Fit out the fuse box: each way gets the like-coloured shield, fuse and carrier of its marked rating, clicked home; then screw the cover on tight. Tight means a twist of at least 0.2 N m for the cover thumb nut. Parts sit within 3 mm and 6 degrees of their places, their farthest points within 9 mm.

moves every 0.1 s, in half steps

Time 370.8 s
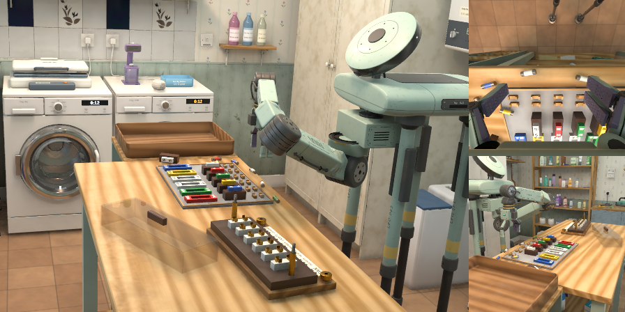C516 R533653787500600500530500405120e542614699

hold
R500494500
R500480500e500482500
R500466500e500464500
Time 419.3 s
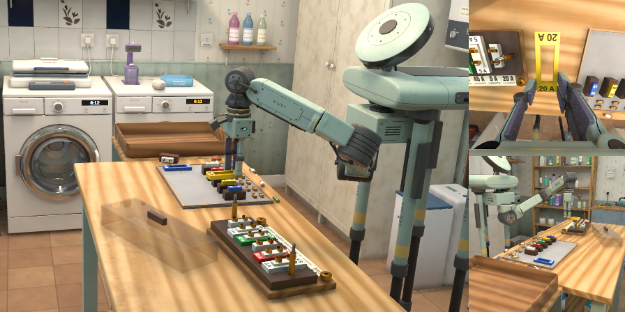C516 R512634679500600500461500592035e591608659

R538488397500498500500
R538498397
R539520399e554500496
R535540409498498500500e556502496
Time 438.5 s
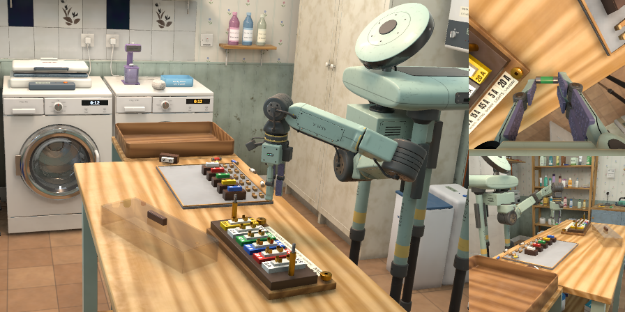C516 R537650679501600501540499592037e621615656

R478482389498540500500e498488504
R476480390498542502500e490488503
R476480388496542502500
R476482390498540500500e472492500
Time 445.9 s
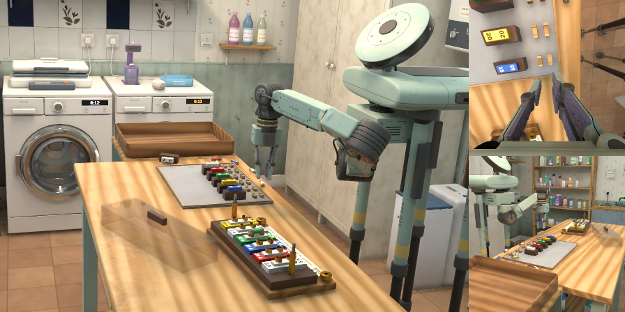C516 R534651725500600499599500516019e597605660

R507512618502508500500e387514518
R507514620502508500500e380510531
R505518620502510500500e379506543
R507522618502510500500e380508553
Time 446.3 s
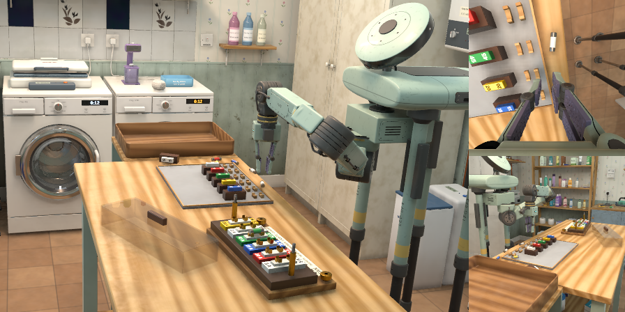C516 R535654749500600499599500510019e574605666

R506534608502508500500e380528555
R504544586502506500500e406526551
R504544554502504500500e444518532
R502536522
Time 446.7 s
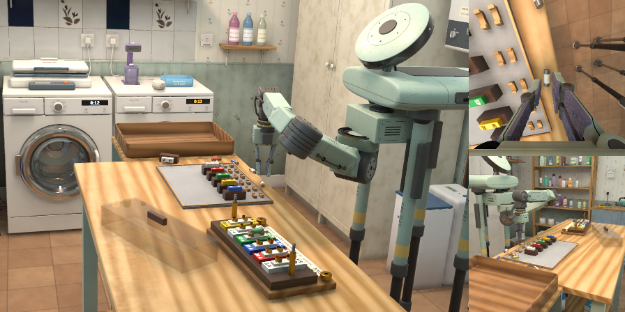C516 R536662764500600499600500507019e554609676

R500520504
hold
hold
hold
R500514498500502500500
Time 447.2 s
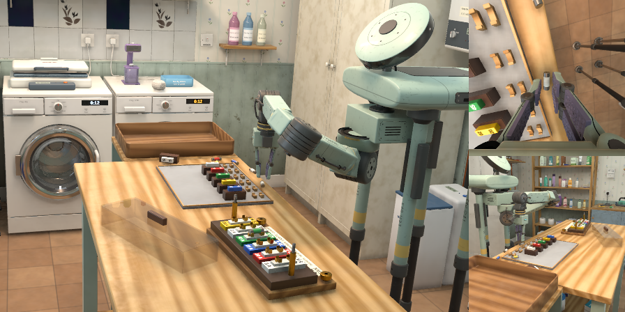C516 R536664764500600500600500507019e553610676

R498528498
R498532498500502500500
R500526500
R502516500
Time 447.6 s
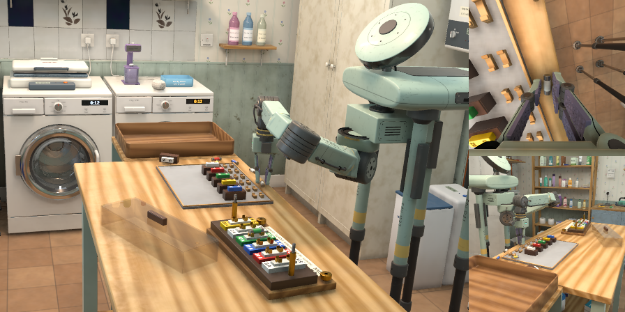C516 R536669764500600500600500505019e553612675

hold
hold
R500500500500500500488
hold
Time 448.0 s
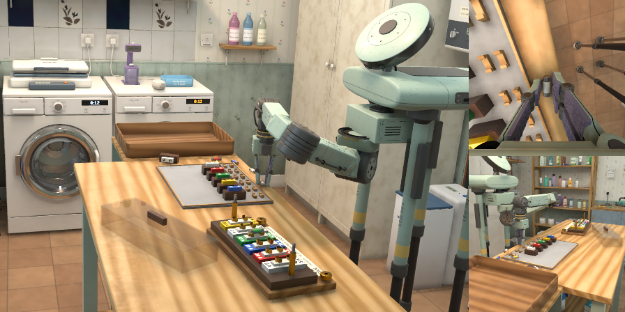C516 R536670764500600500600500505017e553613675

hold
hold
hold
hold
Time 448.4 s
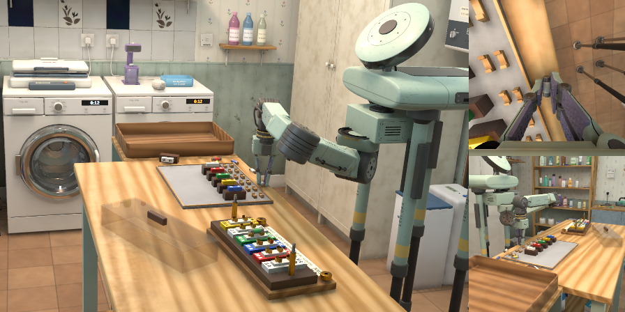C516 R536670764500600500600500505012e553613675

hold
hold
R500496500
R500486498500498500500
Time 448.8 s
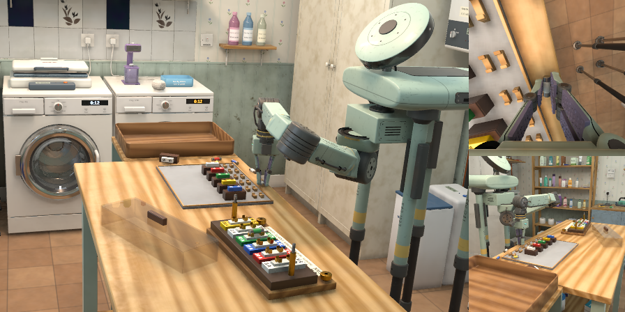C516 R536670764500600500600500505012e553613675

R499472492500494500500
R499458466500486500500
R501452436500476500500
R501458408500468500500
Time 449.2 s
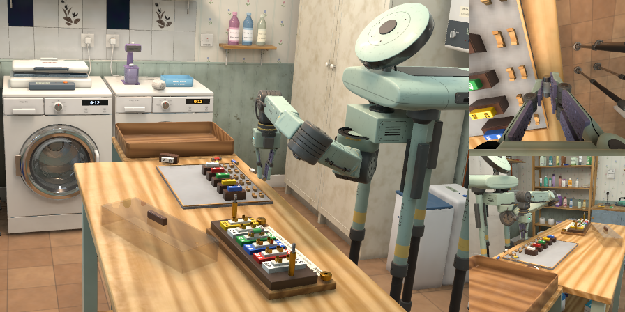C516 R536661755500600500598500518012e560611671

R502468392500464500500
R501478386500464500500
R503482383498464500500
R503484381498464498500
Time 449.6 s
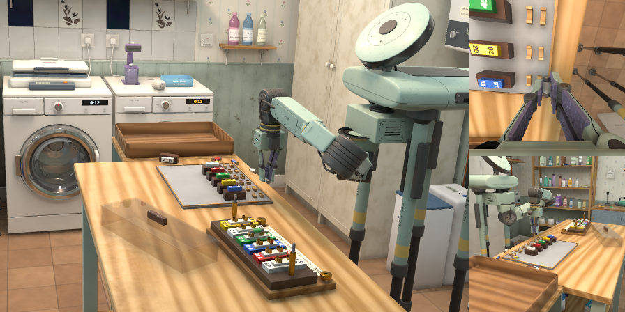C516 R537656731499600501591500542012e582616658

R501486382498464498500e616496475
R501488382498464498500e615488485
R503488381498462500500
R503488381498462500500e594494499
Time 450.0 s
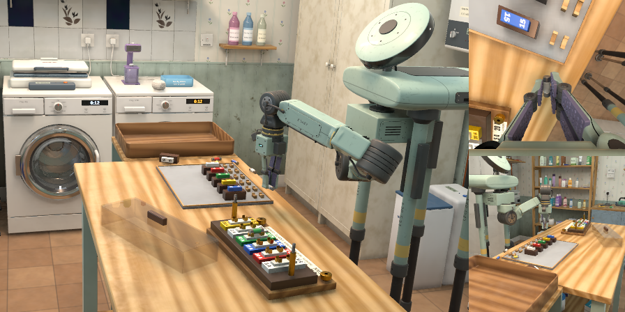C516 R537654707500600501577500564012e604616654

R501488380498462500500e589480509
R501486384498464500500e573484511
R501486382498464500500e555496508
R501488382498464500500
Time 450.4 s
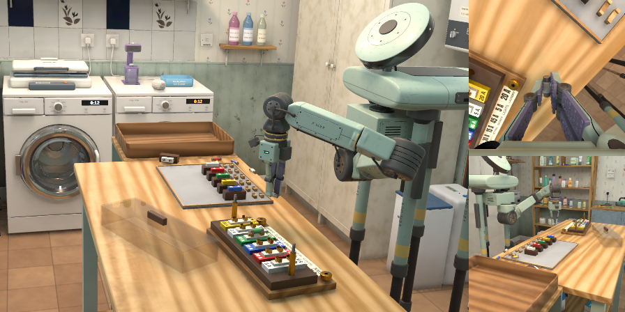C516 R538651683500600501558499582012e620614656

R501488382498464500500
R501488380498464500500
R501488384498464500500
R499488384498464500500
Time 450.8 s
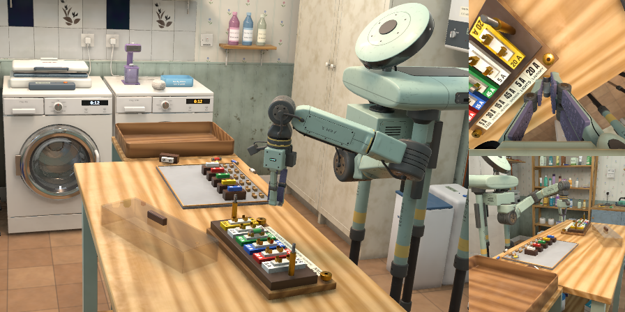C516 R539648659500600501535499594012e624615657

R499486380498462500500
R501488382498464498500
R501488382498464498500
R499488384498464500500
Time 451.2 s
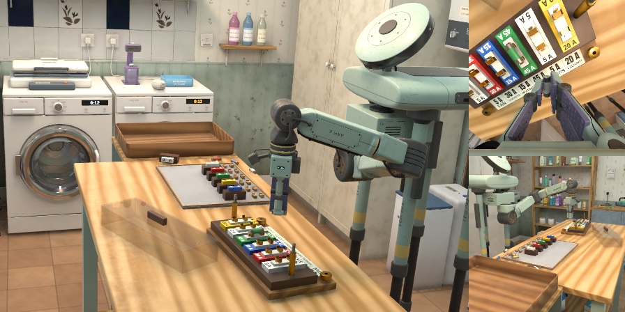C516 R539646635500600501509499600012e622614657

R499488384496464500500
R499488382496464500500
R497490382496464500500
R497496380498464500500
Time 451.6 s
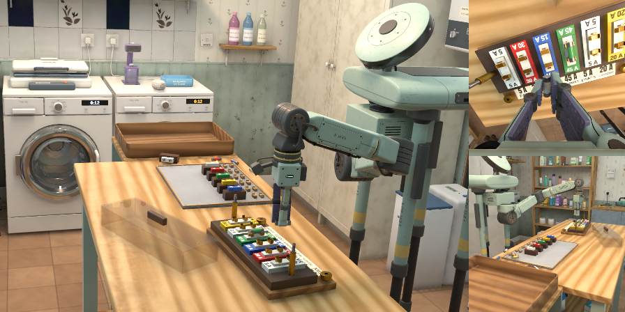C516 R540643611500600501483499599012e613612656

R497502384498464500500
R498516396496466500500
R497526412496470498500
R496534448496482498500
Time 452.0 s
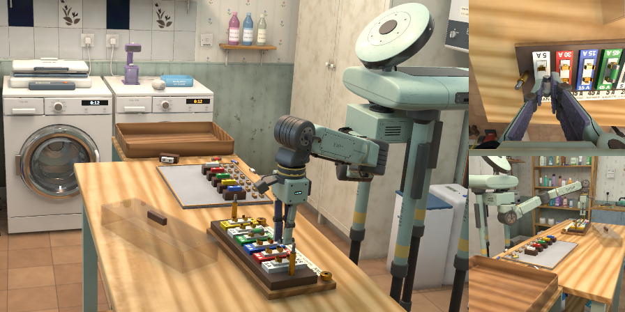C516 R541646591500600501462499592012e597614656

R494534478498490498500
R496522496
hold
R498502500
hold
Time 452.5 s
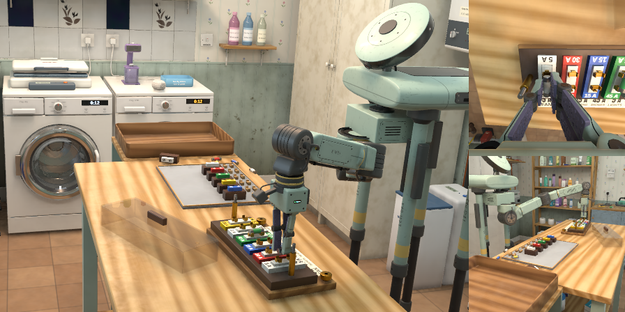C516 R540650589500600500459500591012e596616655

hold
hold
R496506500
R496510500
R496514500
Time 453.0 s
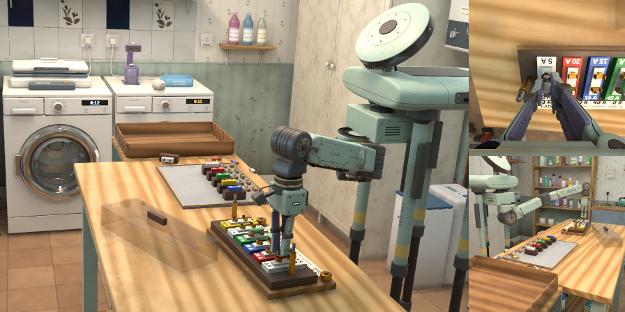C516 R539652589500600500459500591012e595617655

R500512500498500502510
R500508500500500502505
R502502500500500500500
hold
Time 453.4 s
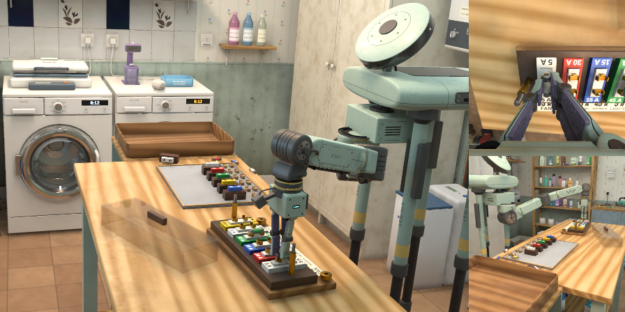C516 R539653589500600500459500591012e597617654

R500500500
hold
R500498500
R500492500
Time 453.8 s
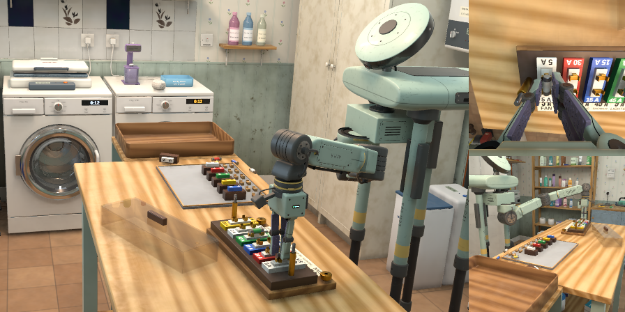C516 R540653589500600500459500591017e597617654

R500484500
R504486502
R508492503
R508498501
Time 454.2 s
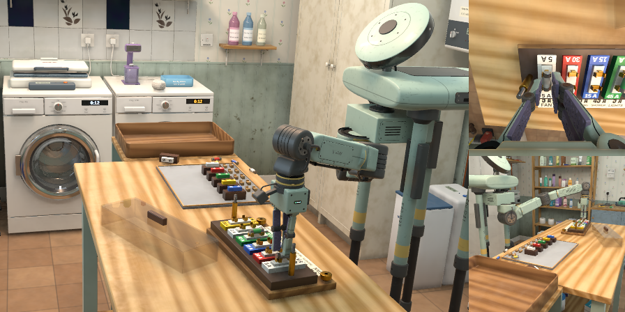C516 R541650590500600500459500591017e597616655

hold
hold
R500500500500500500490
hold
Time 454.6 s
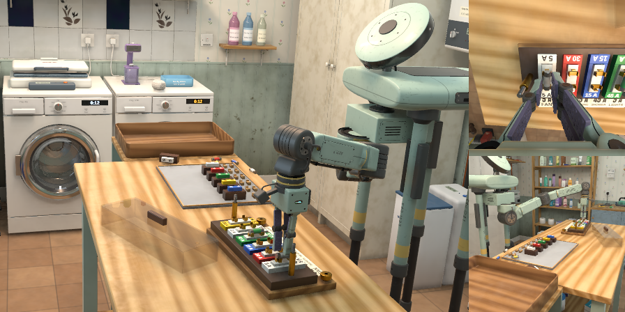C516 R541650590500600500459500591013e597616655

hold
hold
R500502500
R500510500
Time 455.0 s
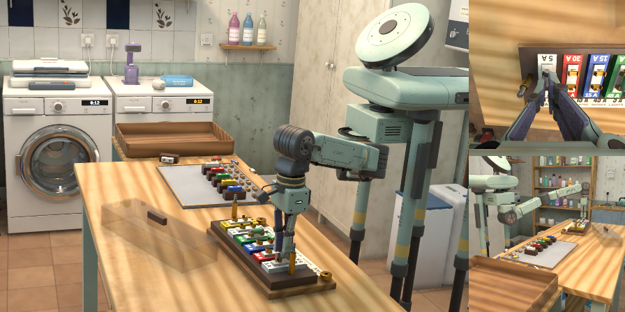C516 R541651590500600500459500591004e598616655

R500520500
R500526500
R500532500
R502534498
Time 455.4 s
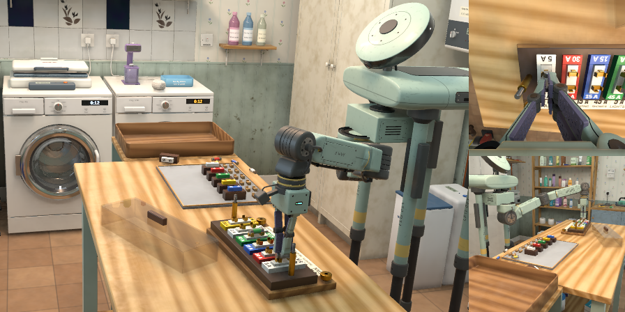C516 R541651590498600498459501591003e599617654

R502532498502500498497
R502526498504500496500
R502518496
R500512496
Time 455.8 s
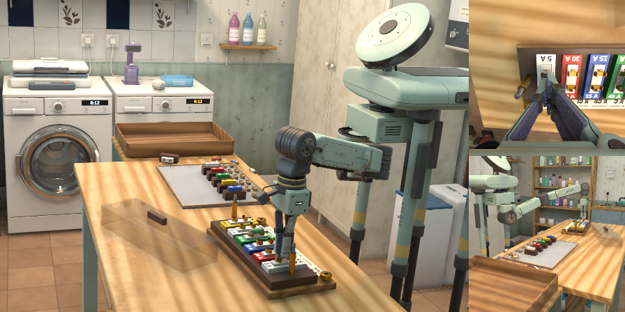C516 R541651590499600499460500592000e600617654

R500506498
R500506498
R500506498500500498507
hold
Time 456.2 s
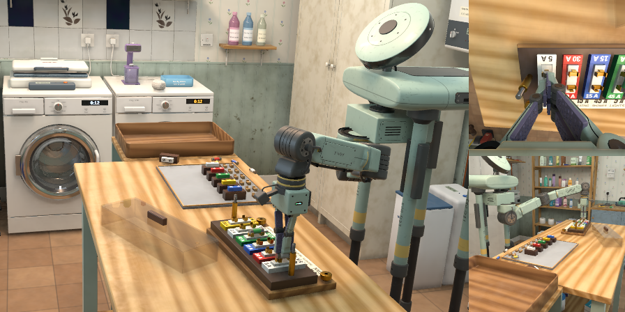C516 R541651590499600499460500592000e599617655

R500506500
hold
hold
R500500500500500500500
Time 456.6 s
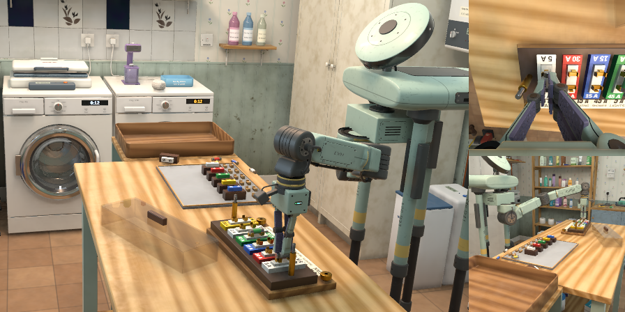C516 R541651590499600499460501592004e599617655

hold
hold
hold
hold
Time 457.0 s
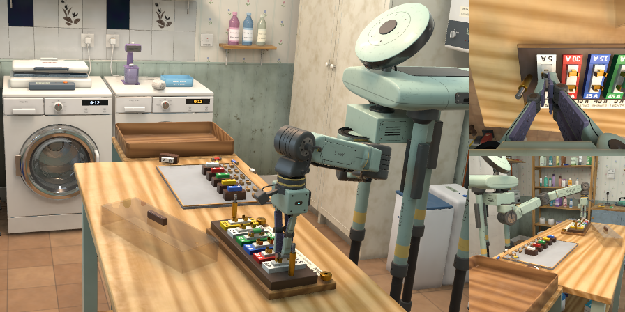C516 R541651590499600499460501592004e599617655

R496500498502500498500
R494498496
R494502496
R500508496
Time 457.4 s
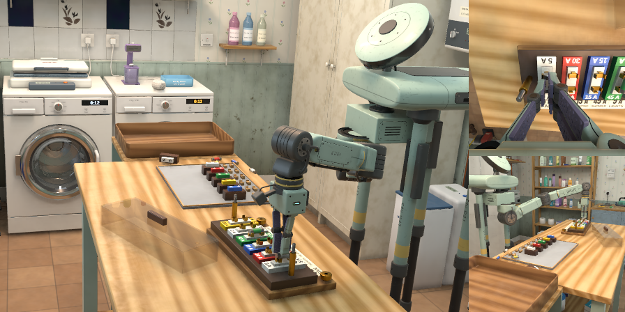C516 R540651589500600500460500592004e596616655

R502510500
R504510502
R506510502
R508512501502500498497
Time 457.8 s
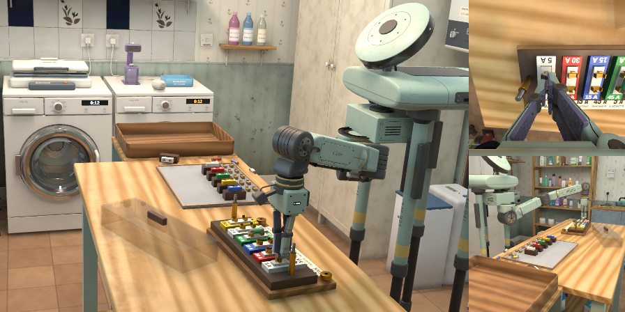C516 R540651590499600499460500592002e597617655

R506516500
R506522500
R502522500
R502526500
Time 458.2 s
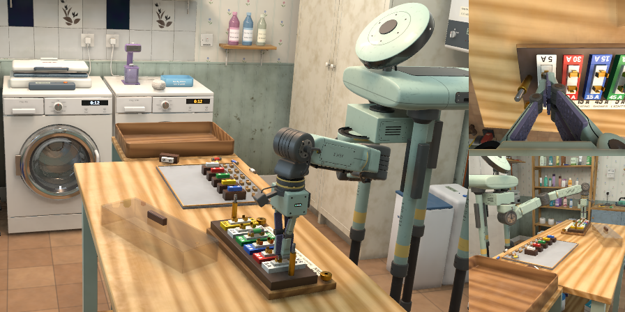C516 R541652590500600499460501592000e598617654

R502528500
R502526500
R502520500
R502514500
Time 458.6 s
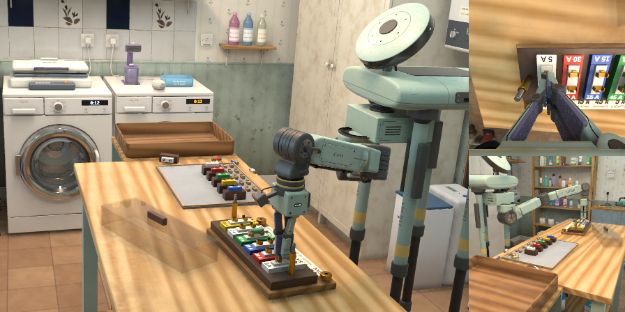C516 R541652590500600499460501592000e599617654

R502506500
R502500500
hold
R502500500
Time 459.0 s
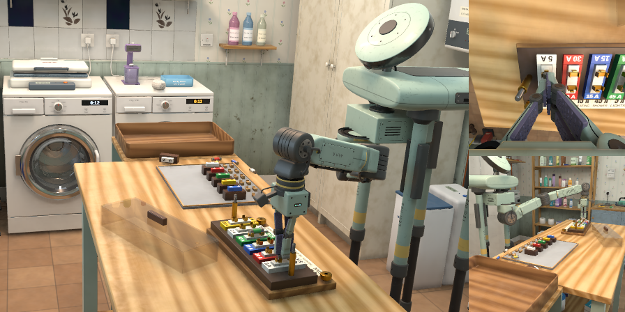C516 R541652590500600500460500592000e598617655

R502500500500500500507
hold
hold
hold
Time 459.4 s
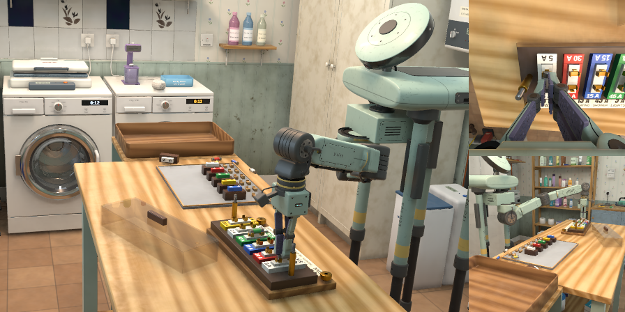C516 R541652590500600500460500592004e598617655

hold
R498488502
R499474508500504500500
R497464534500510500500
R497464564500514500520
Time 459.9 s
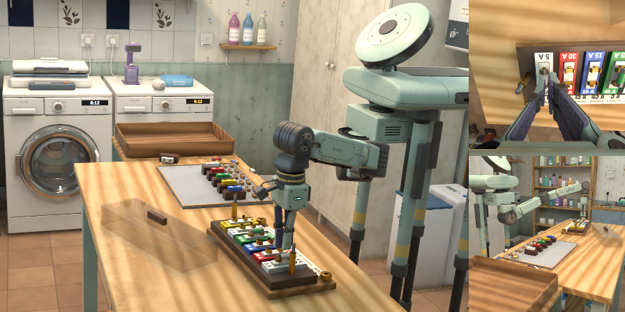C516 R541648593500600500463500593004e599615655

R495472593500520500500
R496484609500522500500
R495496615502524500500
R495500617502524500500
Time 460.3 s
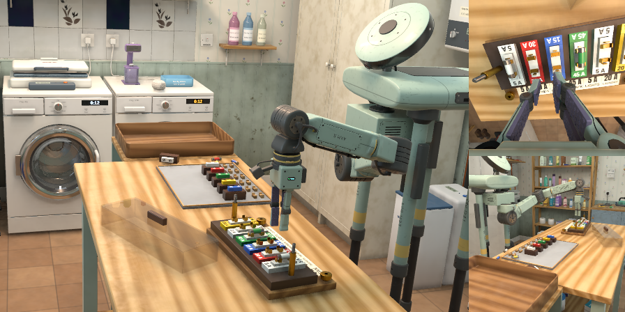C516 R539644613500600499477501597025e613612656

R493504617502524500500
R493506617504522502500
R493506617504522502500
R493506617504524500500
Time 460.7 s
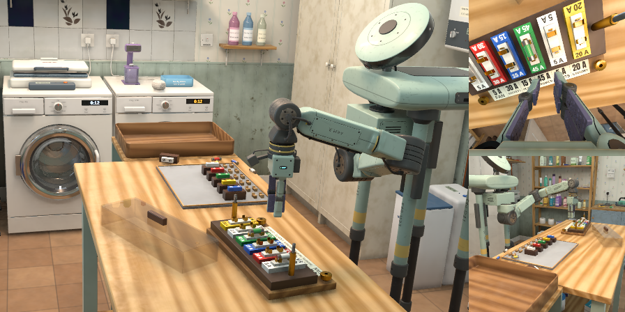C516 R538645637500600499493501600024e622611657

R493506619502524500500
R493508619502524500500
R493508619502524500500
R493506617504524500500
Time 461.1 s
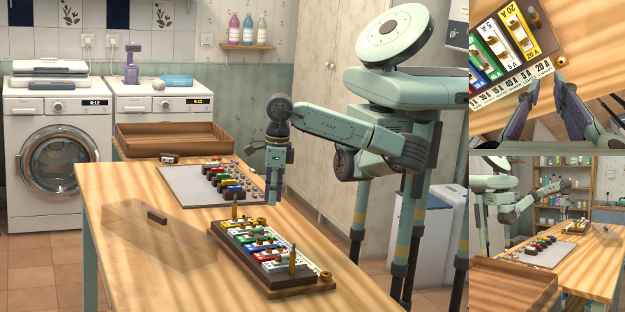C516 R537646661500600499510501599024e623611658

R493506619502524500500
R493506619502524500500
R493506621502524500500
R493506617502524500500
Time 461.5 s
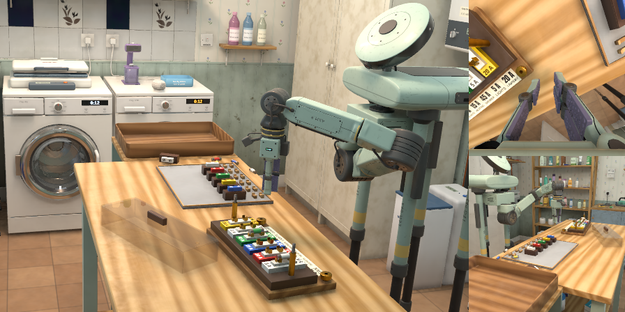C516 R535648685500600499527501596024e618608658

R493506619502524500500
R493506615502522500500
R493506617504522500500
R493506617502524500500e412504501
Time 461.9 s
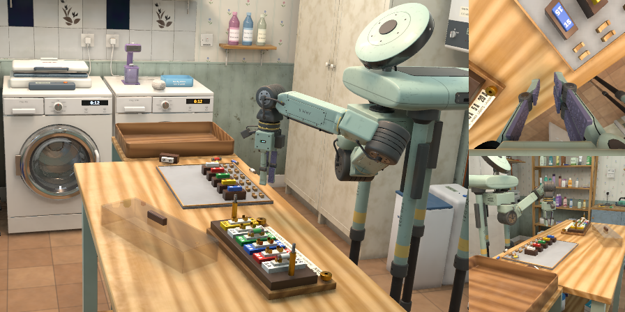C516 R534649708500600499542501591024e607604659

R491506617502524500500e402504505
R491506617502524500500e393506512
R493506619502524500500e385504523
R493506619502524502500e384502533
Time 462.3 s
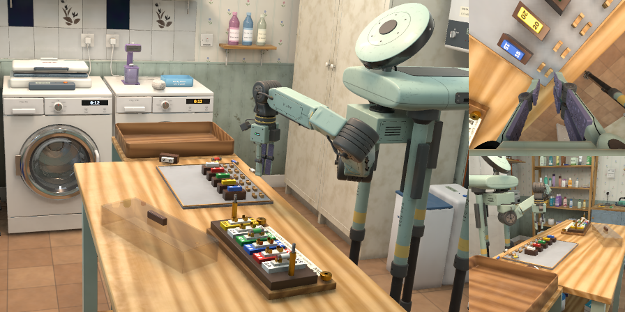C516 R532650732500600499557500582024e585605662

R493506617502522502500e381508543
R493506617502522500500e380506555
R493506619502524500500e375516566
R493508617502524500500e387506577
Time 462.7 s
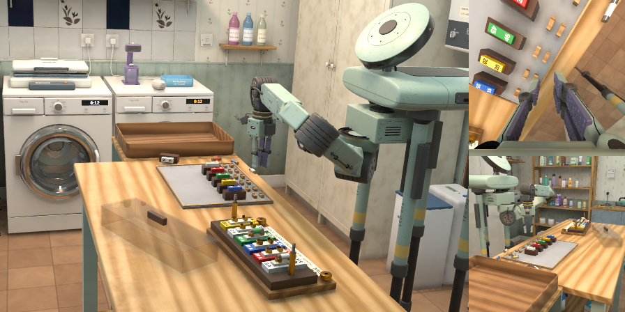C516 R531651756500600499570500572024e561606673

R493508617502524500500e390512586
R493510615502522500500e401516592
R493514617502524502500e411512599
R494522611502524502500
